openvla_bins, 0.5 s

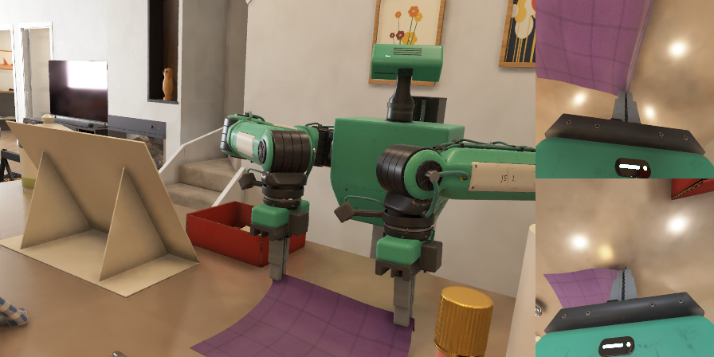R 17 160 770, -6 98 19, 58 -12 80, 2. L 195 196 640, 0 99 16, 58 -13 80, 2. Base. Camera 1286, 6 -98 -20

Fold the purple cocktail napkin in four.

135 96 140 128 128 128 0 135 96 141 130 128 131 1 128 128 128
